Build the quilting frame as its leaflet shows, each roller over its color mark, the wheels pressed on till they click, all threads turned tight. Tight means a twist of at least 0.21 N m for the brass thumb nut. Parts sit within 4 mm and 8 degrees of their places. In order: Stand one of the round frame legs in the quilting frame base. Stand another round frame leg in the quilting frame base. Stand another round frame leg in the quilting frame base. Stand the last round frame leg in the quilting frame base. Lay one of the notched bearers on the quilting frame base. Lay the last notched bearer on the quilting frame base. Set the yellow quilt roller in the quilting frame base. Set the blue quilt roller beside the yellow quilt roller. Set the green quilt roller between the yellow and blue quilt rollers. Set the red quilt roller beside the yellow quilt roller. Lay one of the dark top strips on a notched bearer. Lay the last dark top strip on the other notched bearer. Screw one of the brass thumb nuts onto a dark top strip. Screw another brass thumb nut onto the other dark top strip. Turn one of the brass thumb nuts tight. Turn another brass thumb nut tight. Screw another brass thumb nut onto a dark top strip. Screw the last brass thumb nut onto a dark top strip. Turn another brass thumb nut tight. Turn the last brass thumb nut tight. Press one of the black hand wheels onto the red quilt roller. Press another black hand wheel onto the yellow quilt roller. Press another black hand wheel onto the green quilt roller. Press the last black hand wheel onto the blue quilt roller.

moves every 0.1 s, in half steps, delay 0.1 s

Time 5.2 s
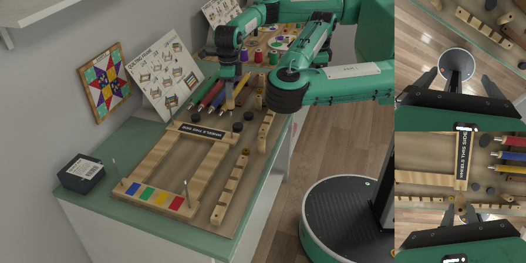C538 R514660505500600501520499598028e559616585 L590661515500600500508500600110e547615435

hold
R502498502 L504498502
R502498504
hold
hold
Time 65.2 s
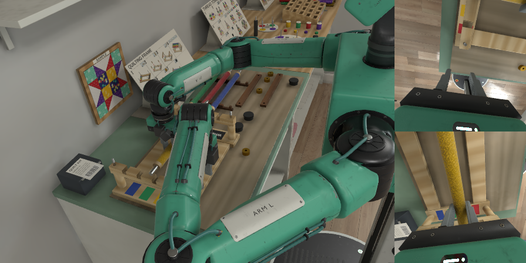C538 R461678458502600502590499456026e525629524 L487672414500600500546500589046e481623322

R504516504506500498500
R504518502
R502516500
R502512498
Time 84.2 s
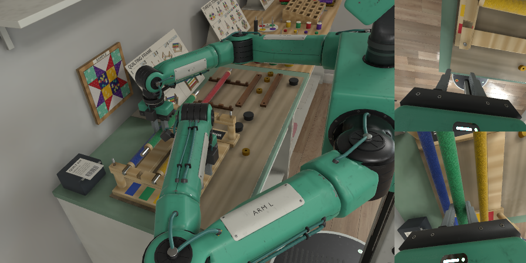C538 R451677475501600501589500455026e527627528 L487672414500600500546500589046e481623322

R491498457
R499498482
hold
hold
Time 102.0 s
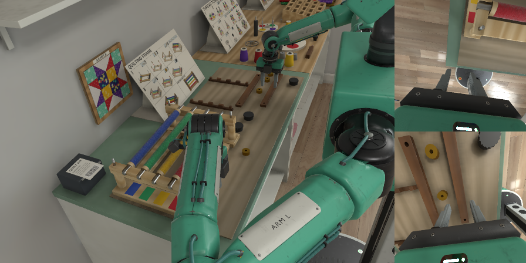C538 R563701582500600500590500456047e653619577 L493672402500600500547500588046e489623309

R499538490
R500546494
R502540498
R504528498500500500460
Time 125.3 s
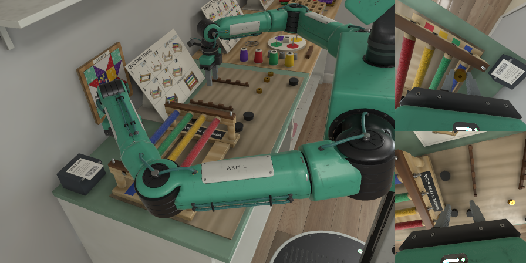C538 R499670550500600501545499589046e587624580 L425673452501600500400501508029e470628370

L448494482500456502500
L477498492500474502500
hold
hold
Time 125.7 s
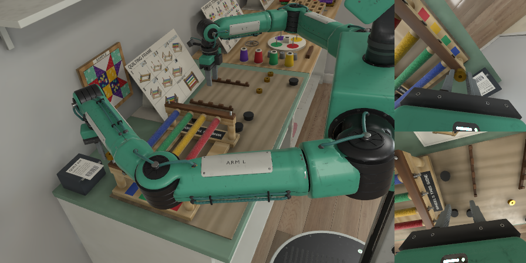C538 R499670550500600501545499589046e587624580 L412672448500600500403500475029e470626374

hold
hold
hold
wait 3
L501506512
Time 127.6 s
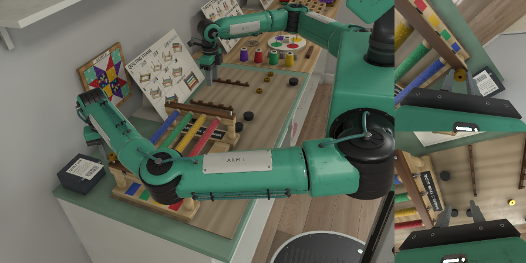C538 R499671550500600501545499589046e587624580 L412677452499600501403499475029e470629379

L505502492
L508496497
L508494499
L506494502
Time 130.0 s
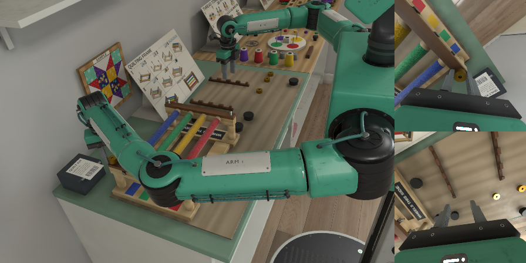C538 R520677573500600501564499577049e611625584 L412680451500600500403500475029e470630378

R589524589500522500500
R587522590500522500500
R587522590502522500500
R589524587502522500500
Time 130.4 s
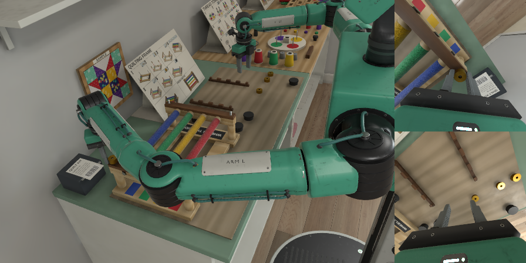C538 R539682593500600500576500565049e630624583 L412680451500600500403500475029e470630378

R587522588502522500500
R589524589500524500500
R587526590500522500500
R585528586502522500500
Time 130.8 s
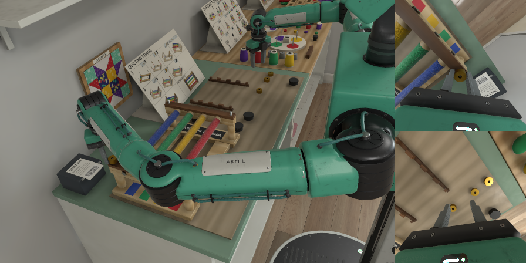C538 R557688613500600500586500551049e643622580 L412680451500600500403500475029e470630378

R580536578502522500500
R569542567502522500500
R543540543502518500500
R519532519500514500500
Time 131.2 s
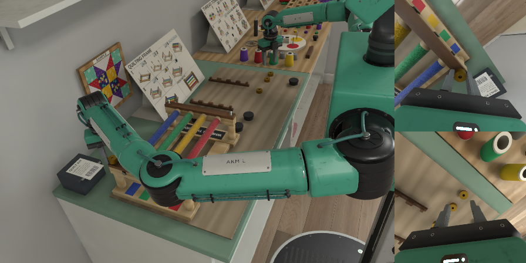C538 R573697630500600501593500536049e649621579 L412680451500600500403500475029e470630378

R506516504500508500500
hold
hold
hold
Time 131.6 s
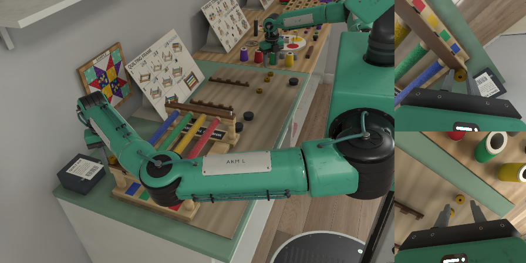C538 R574701631500600501595500532049e648621579 L412680451500600500403500475029e470630378

hold
R502496498
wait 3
R502510496
R501526492
R501540492
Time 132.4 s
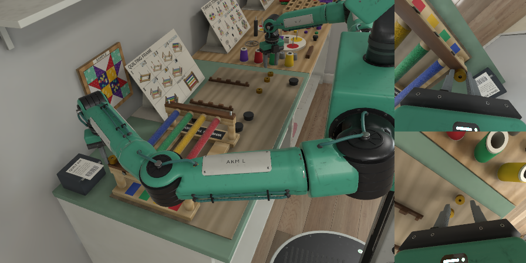C538 R574703631500600501595500532049e648621579 L412680451500600500403500475029e470630378

R502546494
R502540496
R502528498500500500460
R502514498500500500460
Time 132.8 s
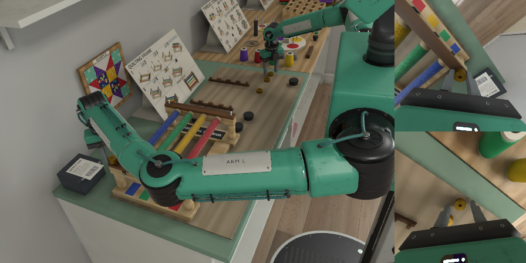C538 R574712630500600500595500532049e646623579 L412680451500600500403500475029e470630378

R502502498502500500460
R502496498502500500490
R502494498500500500490
R500480496500500500490
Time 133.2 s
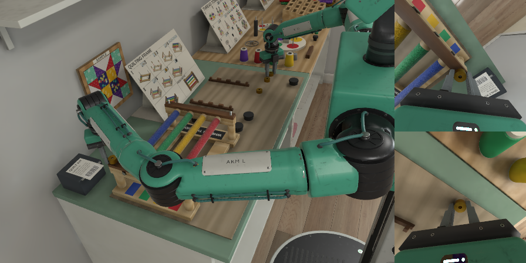C538 R574713630500600501595499532029e645623580 L412680451500600500403500475029e470630378

R493460492500498502500
R468440472500492500500
R438430451500486500500
R413436434500480500500
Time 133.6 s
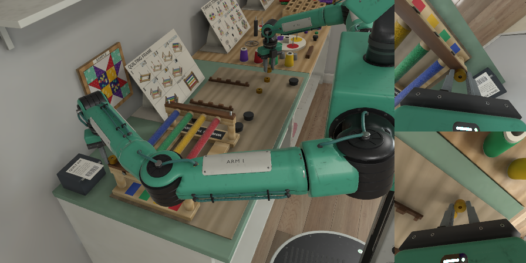C538 R569704627500600501593500536029e647622579 L412680451500600500403500475029e470630378

R402452425500474500500e451508516
R396462420500472500500e435506519
R393468418498474500500
R395472418498474500500
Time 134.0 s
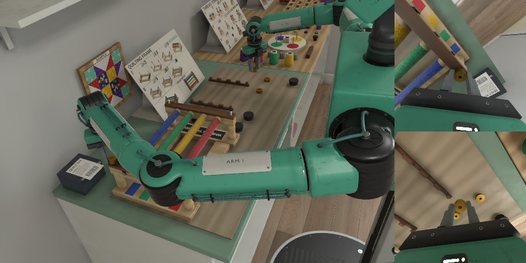C538 R548694610500600501585499553029e638623582 L412680451500600500403500475029e470630378

R395472418500472500500
R395472418500472500500
R395472418500472500500
R395472418500472500500
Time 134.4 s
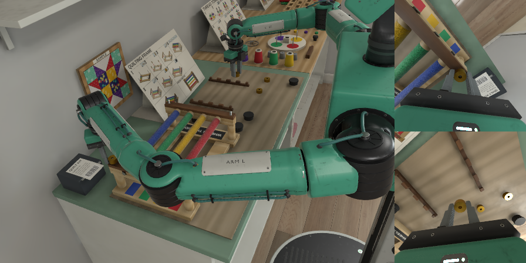C538 R525689593500600501572499569029e620626584 L412680451500600500403500475029e470630378

R396470420500474500500e389504492
R396472420500474502500e387498487
R393470418500472502500e384498479
R395472418500472500500e381498471
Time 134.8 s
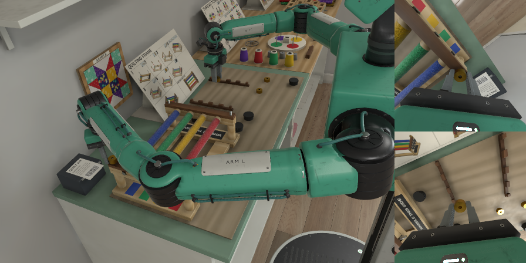C538 R502683575500600501556499583029e598627582 L412680451500600500403500475029e470630378

R395472418500472500500e381494463
R395472418500474502500
R395470418500474502500
R398472420500472500500
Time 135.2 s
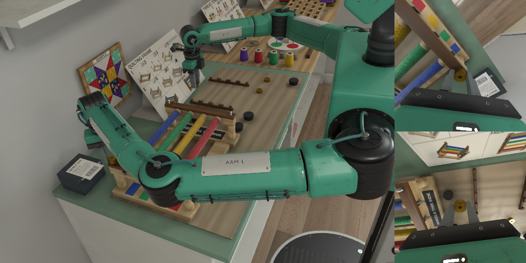C538 R478677557500600501538499592029e574625574 L412680451500600500403500475029e470630378

R398472422500472502500
R402474423500474502500
R412480428500474502500
R436488447500478502500
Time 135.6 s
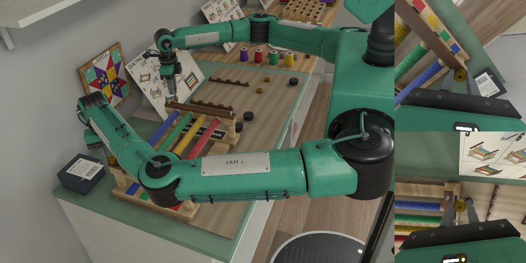C538 R456672540500600500518499598029e551623560 L412680451500600500403500475029e470630378

R462496469500482502500
R485498487
hold
R504498502500500500500
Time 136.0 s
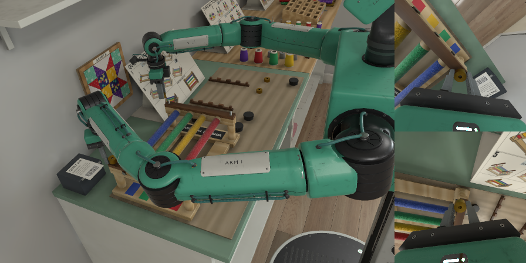C538 R448671534500600501508500600029e541622550 L412680451500600500403500475029e470630378

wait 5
R504498500
hold
hold
hold
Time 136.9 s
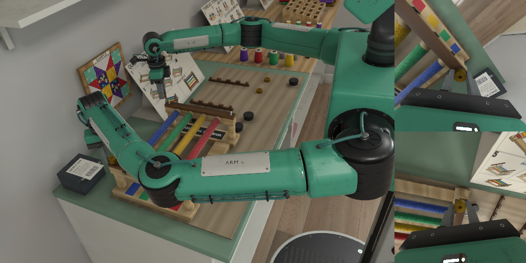C538 R448671534500600500508500600029e541622550 L412680451500600500403500475029e470630378

R520504500
R534512501
R530518504
R514522501
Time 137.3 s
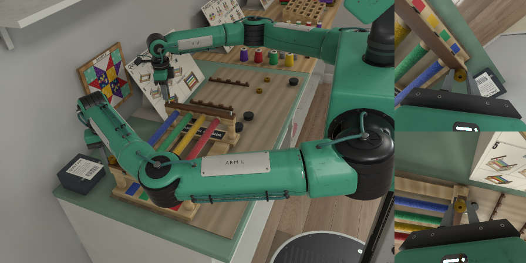C538 R453674535500600501508499600029e544623553 L412680451500600500403500475029e470630378

R506524498
R504520498
R504512498
hold
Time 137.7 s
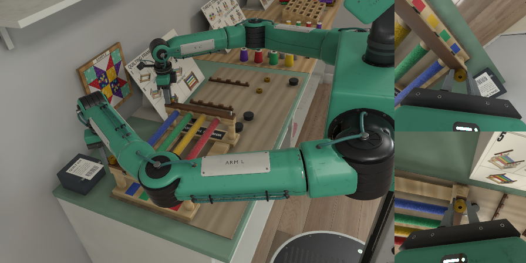C538 R453678535500600500507500600029e545625555 L412680451500600500403500475029e470630378

hold
R504500498500548500500 L502498498500548500500
R504500498500596500500 L502498498500596500500e501492510
R504500500500614498500 L504498498500614500500
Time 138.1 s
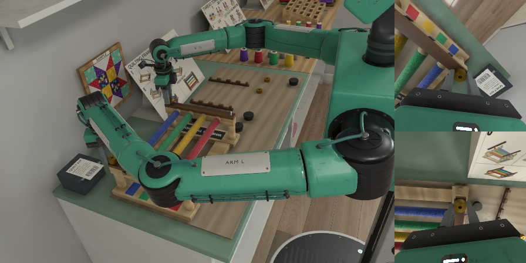C538 R453679535499600501531499595029e545626555 L411680451500600500400500500029e470630378

R504500500500618498500 L504498498500616502500
R504500500500618500500 L504498498500616500500e501496510
R504500500500616500500 L504496498500614500500
R504500500500618500500 L504496498500616502500
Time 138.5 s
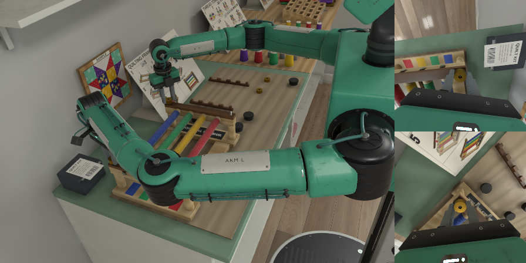C538 R453679535500600501592500538029e545626554 L411680451500600500435500576029e470629378

R504500500500618500500 L504496498500616502500e500494506
R504500500500618500500 L504496498500616500500
R504500500500618500500 L504496498500616500500
R504500500500618500500 L504496498500616502500e501498508
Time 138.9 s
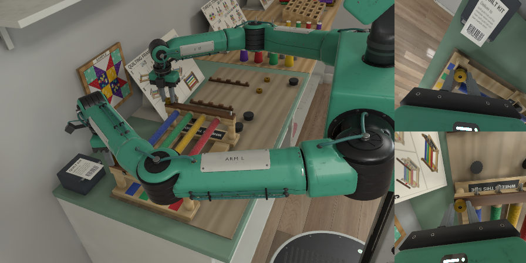C538 R453679535500600501588500453029e545627554 L411680452500600500517500599029e470628378

R504500500500616500500 L504496498500616500500
R506500500500616500500 L504496498500614500500
R506500500500618500500 L504496498500616502500e499494510
R506500500500616500500 L504496498500614502500
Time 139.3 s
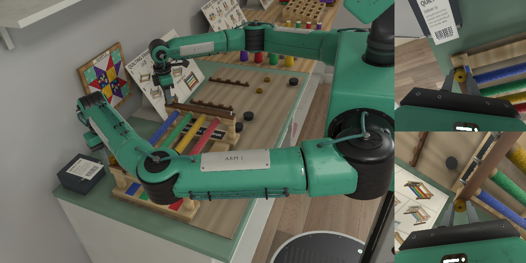C538 R453679535500600501520501402029e545628554 L411680452500600500586500551029e470627378

R506500500500616500500 L504496496500614502500
R506500498500618500500 L504496496500616502500e499494510
R506500498500618500500 L504496496500618502500
R504500498498616500500 L504496498500614502500
